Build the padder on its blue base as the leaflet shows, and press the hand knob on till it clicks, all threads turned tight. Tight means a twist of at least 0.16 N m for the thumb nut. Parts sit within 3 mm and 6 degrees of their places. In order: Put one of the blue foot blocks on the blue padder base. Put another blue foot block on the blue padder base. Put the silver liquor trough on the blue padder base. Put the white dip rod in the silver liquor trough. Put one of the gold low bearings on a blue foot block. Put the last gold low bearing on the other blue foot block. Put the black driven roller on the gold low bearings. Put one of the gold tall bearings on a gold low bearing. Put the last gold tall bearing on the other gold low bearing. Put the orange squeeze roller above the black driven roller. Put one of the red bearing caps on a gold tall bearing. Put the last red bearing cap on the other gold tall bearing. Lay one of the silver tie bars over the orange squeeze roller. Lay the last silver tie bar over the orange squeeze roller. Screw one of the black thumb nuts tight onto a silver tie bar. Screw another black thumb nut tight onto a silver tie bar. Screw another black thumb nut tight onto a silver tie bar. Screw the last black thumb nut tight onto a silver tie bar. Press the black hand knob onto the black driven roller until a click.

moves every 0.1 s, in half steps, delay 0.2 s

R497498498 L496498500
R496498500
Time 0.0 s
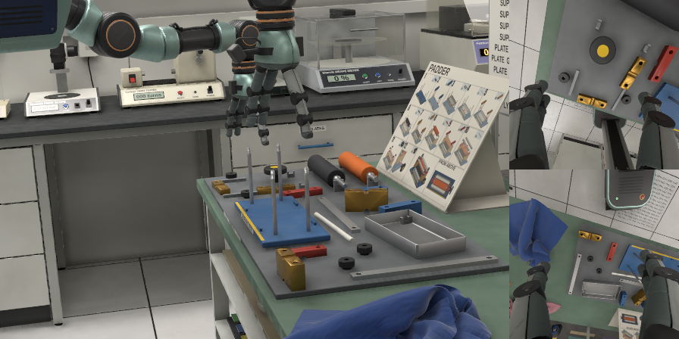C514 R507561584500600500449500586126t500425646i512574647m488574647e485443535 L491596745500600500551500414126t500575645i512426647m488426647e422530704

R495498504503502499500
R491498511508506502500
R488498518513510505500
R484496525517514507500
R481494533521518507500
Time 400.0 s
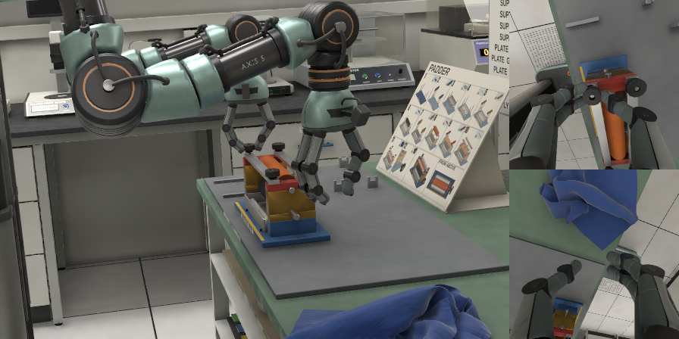C514 R524580550500600500416500445036t500473645i512526647m488526647e450539529 L493590689500600500600500497017t500516645i512483646m488482646e416546673

L497498498500608500500
L496498500500616500500t500480491i500515495m500516495
L496498500500616500500t500476488i500517493m500519493
L496498500500616500500t500475487i500518493m500520492
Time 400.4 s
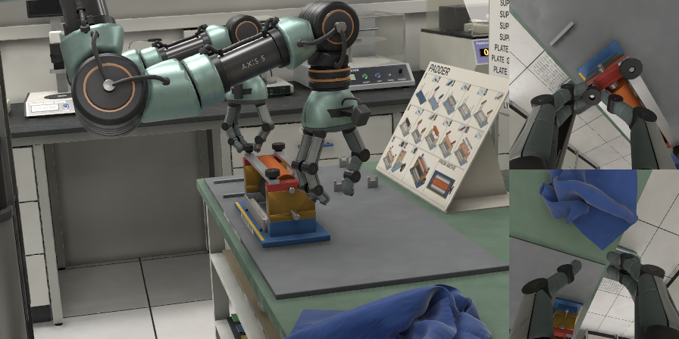C514 R525580550500600500416500445036t500473645i512526647m488526647e450539529 L493590688500600499582500443016t500516645i512483646m488482646e416546672

L495498502501618498500
L495498502501618498500
L495498502500616500500
L494498503500614500500
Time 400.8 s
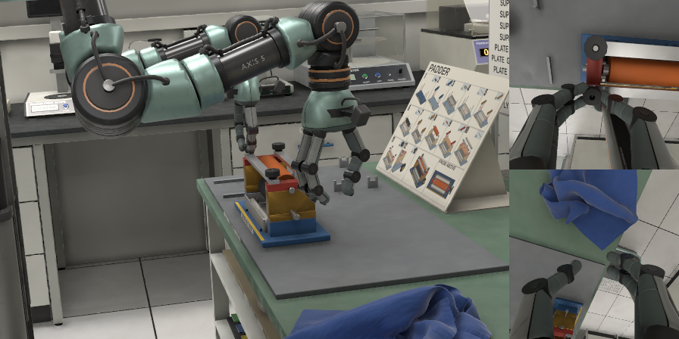C514 R524580550500600500416500445036t500473645i512526647m488526647e450539529 L492590688500600500499500400016t500516645i512484646m488483646e415546671

L495498504500618500500t500477489i500517494m500518493
L495498504500618500500t500476488i500518493m500519492
L495498504500616500500
L497498505498616499500
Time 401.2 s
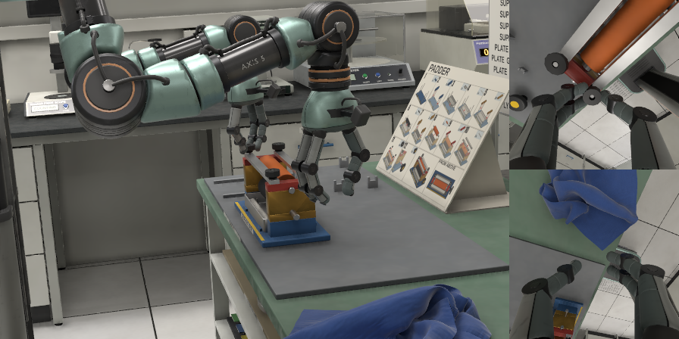C514 R524580550500600500416500445036t500473645i512526647m488526647e450539529 L492590688500600500432500426016t500516645i512484646m488483646e415546671

L498498503498618499500
L498498503500618500500
L500496504500616500500
L500496504500618500500t500478489i500516493m500518493
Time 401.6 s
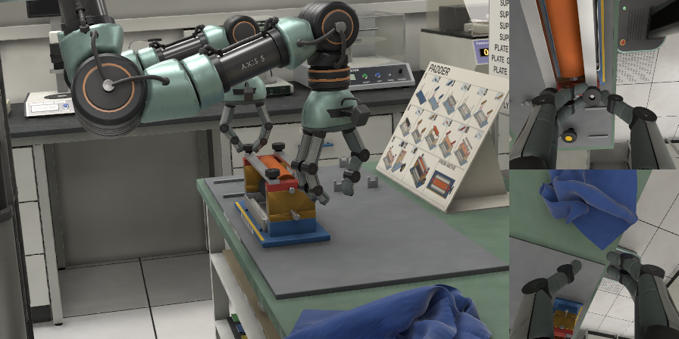C514 R524580550500600500416500445036t500473645i512526647m488526647e450539529 L491590688500600500400500501016t500516645i512484646m488483646e415546672

L501498503500618500500t500476488i500518492m500519492
L501498503500616500500
L501496503500618500500
L500496500498614499500
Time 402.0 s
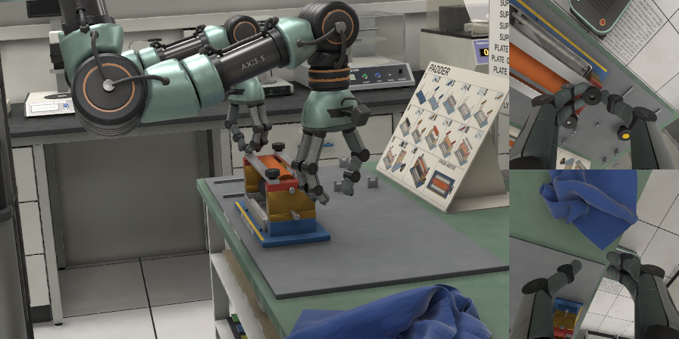C514 R524580550500600500416500445036t500473645i512526647m488526647e450539529 L491591689500600500436500577016t500516645i512484646m488483646e415546673

L500496500501616498500
L500496500501618498500
L500496500500616500500
L500496500500618500500
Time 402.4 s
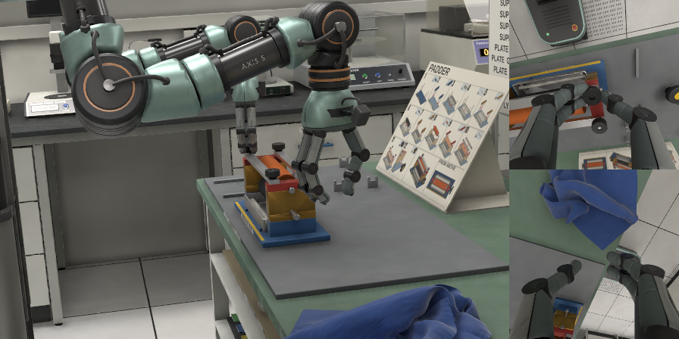C514 R525580551500600500416500445036t500473645i512526647m488526647e450539529 L492590689500600500525500597016t500516645i512484646m488483646e415546673

L499496497500614500500
L498496499500596500500t500481491i500514494m500515494
L498496499500552500500t500480491m500516494
Lt500483492i500512495m500514495
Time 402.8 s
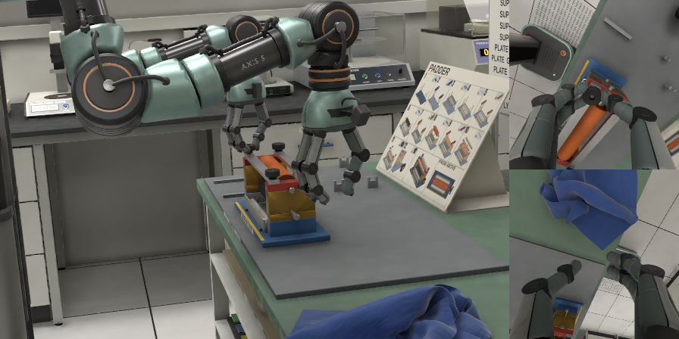C514 R525580550500600500416500445036t500473645i512526647m488526647e450539529 L492591689500600500583500556016t500516645i512484646m488483646e416546673

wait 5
L497494498
hold
Lt500481492i500514495
Lt500479490i500515494m500517493
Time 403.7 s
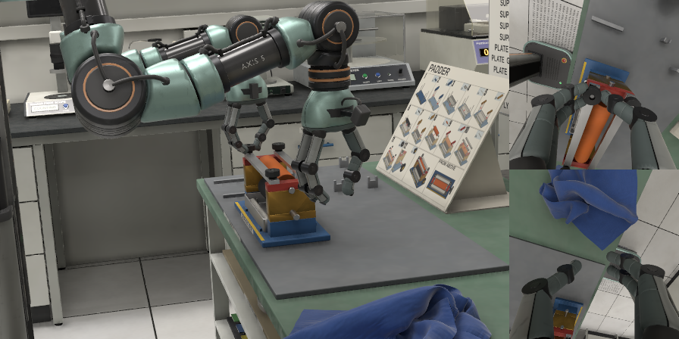C514 R525580550500600500416500445036t500473645i512526647m488526647e450539529 L492590689500600500590500544016t500516645i512483646m488483647e416546672

Lt500482492i500513495m500514495
L496494500500502500500t500493497i500505498m500506498
L496494500500504500500t500501500i500499500m500499500
L498496499t500502500i500498500m500498500
L498498499500496500500t500502500i500496500m500496500
L497498501500458500500t500503500i500496500m500496500
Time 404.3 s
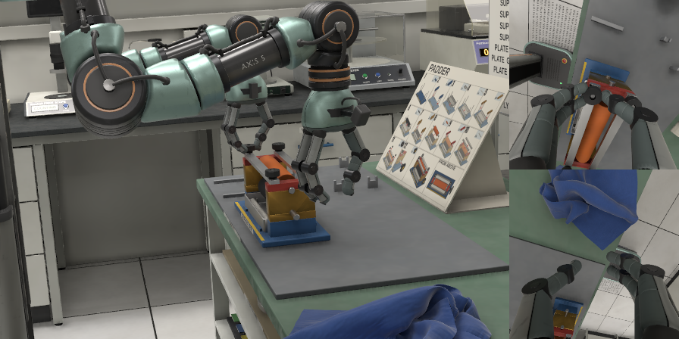C514 R525580550500600500416500445036t500473645i512526647m488526647e450539529 L492590689500600500591500542019t500519646i512482646m488482647e416546672

L496498503500414500500t500506500i500494500m500495500
L496500503500388500500i500496500m500497500
L496500503500384500500
L496498503500384500500t500501500
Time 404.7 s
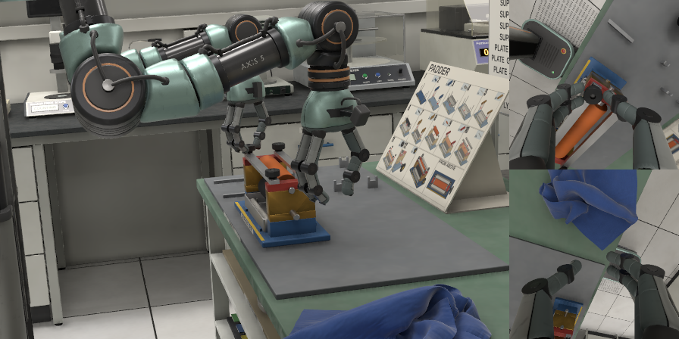C514 R524580550500600500416500445036t500473645i512526647m488526647e450539529 L492590689500600500557500582030t500524646i512477646m488476647e416546673

L496498500500386500500
L496500500500386500500
L496500500500386500500
L496498500500382500500
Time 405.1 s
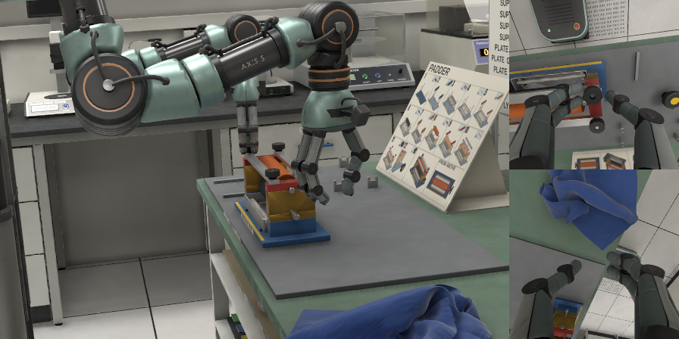C514 R524580550500600500416500445036t500473645i512526647m488526647e450539529 L492590689500600500487500599032t500525646i512476646m488476647e415546673

L496498500500384500500
L497498498500384500500
L497498498500384500500
L497498498500384500500
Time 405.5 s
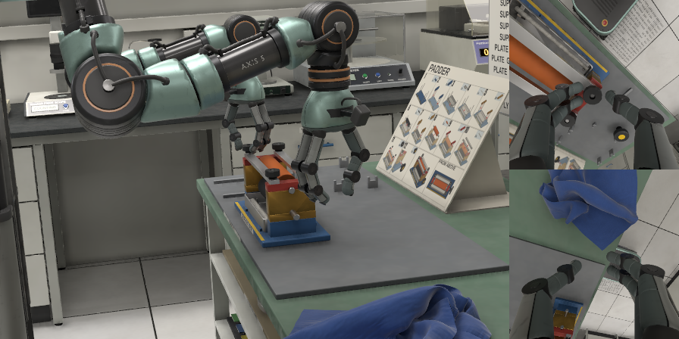C514 R524580550500600500416500445036t500473645i512526647m488526647e450539529 L491590689500600500411500546032t500525646i512476646m488476647e415546673

L498500499500382500500
L498500499500386500500
L498498499500382500500
L498498499500384500500
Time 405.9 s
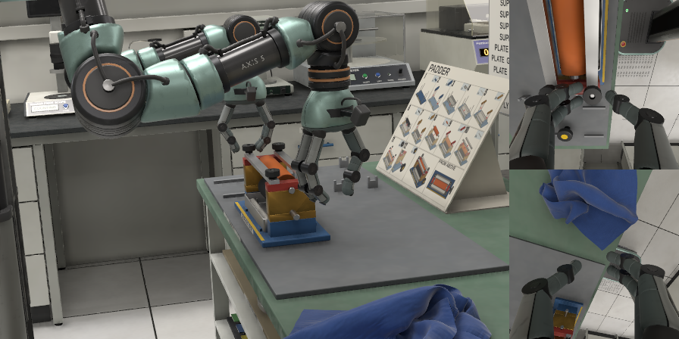C514 R524580550500600500416500445036t500473645i512526647m488526647e450539529 L491590688500600500403500475032t500525646i512476646m488476647e415546672

L501498498500386500500
L501498498500384500500
L500498500500384500500
L499498502500382500500
